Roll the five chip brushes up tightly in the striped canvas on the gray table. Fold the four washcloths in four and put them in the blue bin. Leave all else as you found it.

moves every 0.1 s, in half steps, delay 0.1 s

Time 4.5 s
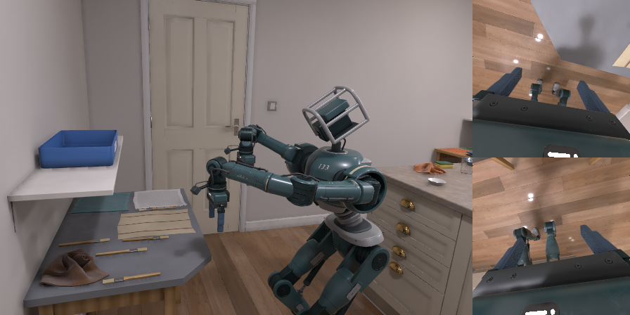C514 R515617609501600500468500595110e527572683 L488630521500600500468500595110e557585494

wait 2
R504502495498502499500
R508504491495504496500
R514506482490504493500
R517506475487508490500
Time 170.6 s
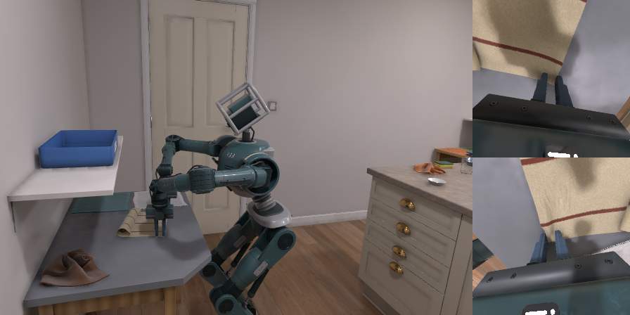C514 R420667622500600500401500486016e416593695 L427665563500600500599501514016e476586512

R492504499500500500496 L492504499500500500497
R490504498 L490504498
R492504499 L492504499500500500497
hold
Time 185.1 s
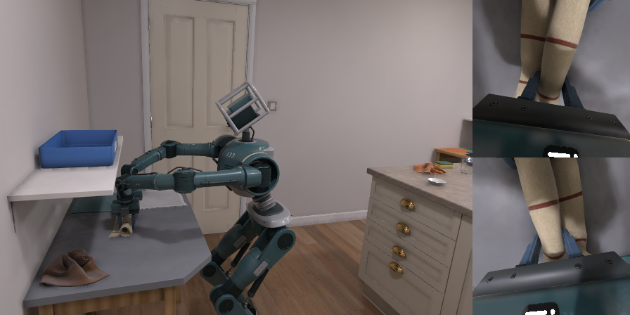C514 R383666605502600491402500479040e414597676 L388664573498600508598500521040e457596539

L500502500
hold
R500502500500500500497 L500502500500500500497
hold
R500502500 L500502500500500500497
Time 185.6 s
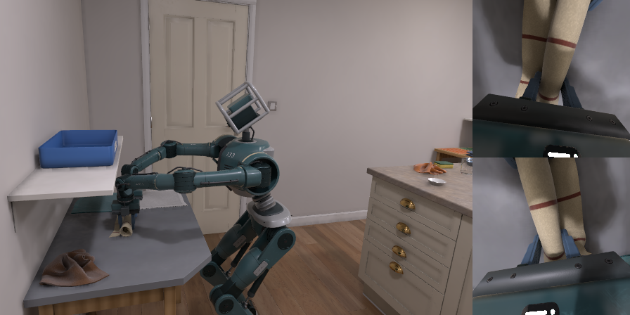C514 R383666605502600491402500479039e414597677 L389664573498600508598500521039e457596539

L498502499
R500502500501498498497 L500502500500500500497
L500502500
R503502499500500500500
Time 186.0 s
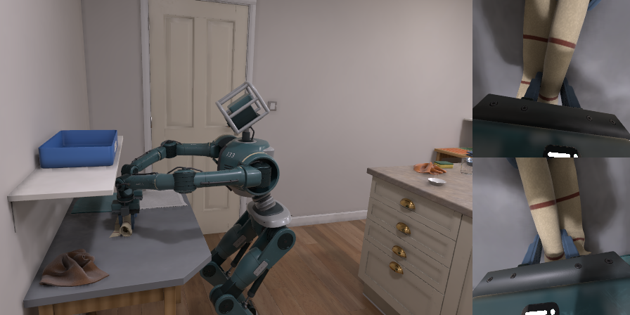C514 R383666605502600491402500479036e414597677 L389664573498600508598500521035e457596539

hold
hold
hold
hold
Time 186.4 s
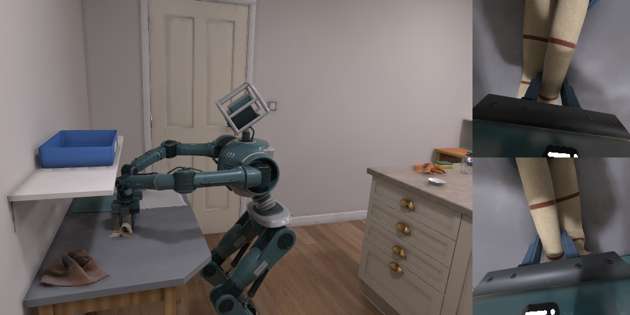C514 R383666605501600491402500479036e414597677 L389664573498600508598500521035e457596539

hold
hold
R500502500
R500502500500500500497
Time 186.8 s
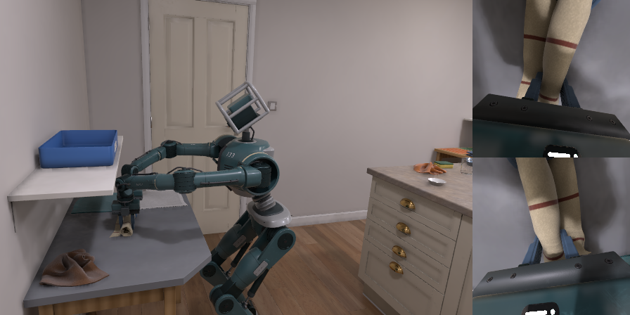C514 R383666605502600491402500479035e414597677 L389665573498600508598500521034e457596539

R500502500500500500496
hold
hold
hold
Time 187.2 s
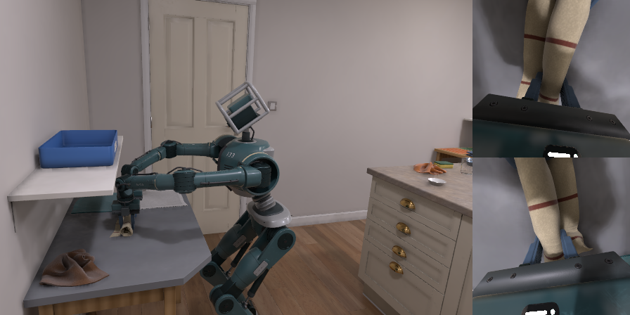C514 R383666605501600491402499479034e414597677 L389665573498600508598500521034e457596539

hold
hold
hold
hold
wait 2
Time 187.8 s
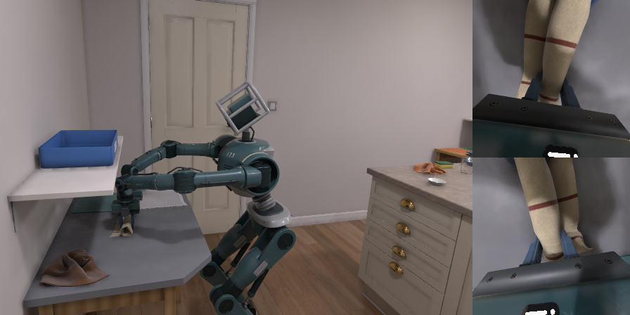C514 R383666605501600491402499479034e414597677 L389665573498600508598500521034e457596539

L500500500500500500497
hold
hold
hold
hold
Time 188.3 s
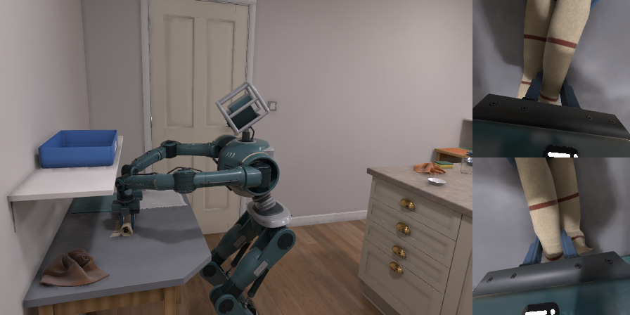C514 R383666605502600491402500479034e414597677 L389665573498600508598500521033e457596539

hold
R500500500
hold
R500498500 L500498500
R500496500499500502500 L500494500499498502500
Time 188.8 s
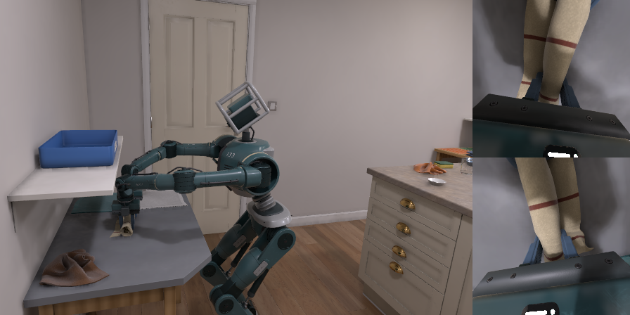C514 R383666605502600491402500479034e414597677 L389665573498600508598500521033e457596539

R500492500498500504500 L498492499498498504500
R500490500500500504500 L498490499498500506500
R498488499499498508500 L499488497499500508500
R499482497497496512500 L500482496497498512500
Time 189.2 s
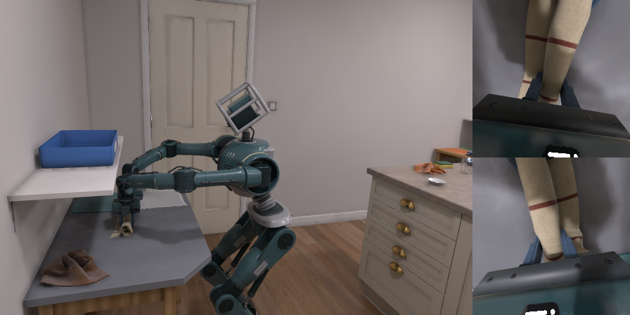C514 R383665605500600491402498479034e414596677 L389663573496600507598503521033e457594538

R498478495496496514500 L500478496496496514500
R498476495496496516500 L500476496496496516500
R498478495496496516500e501478509 L500478496498496514500
R498480495497496512500 L500480496499496513500e512478481
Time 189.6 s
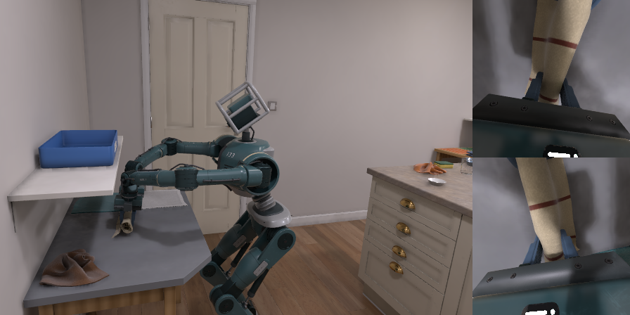C514 R382660604490599489403488477034e414593680 L389659572486599505597513523033e460590533

R498482495498496510500 L500484496498496510500e509476489
R498484495498496510500 L500484496496498509500e508480491
R498486495498498510500 L500484496497498507500
R496484494498498510500 L498484495499496508500
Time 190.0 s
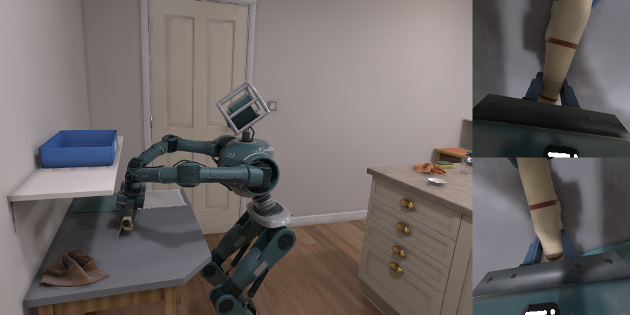C514 R382657603482597486405479475034e414590681 L389655571478597503595521525033e462586530

R497486497497496507500 L500488496499496508500
hold
hold
L498500499
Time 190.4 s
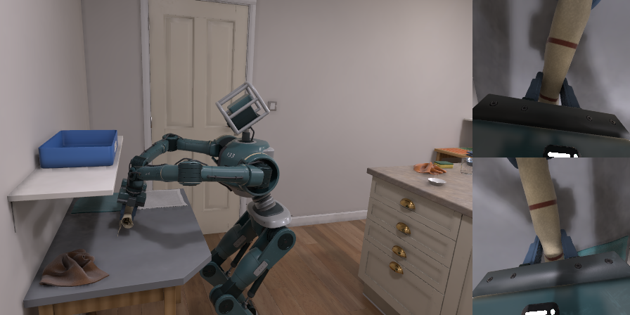C514 R381654602478596484407474474034e415589682 L389653571473596502593526526033e463584528

hold
R500500500
hold
hold
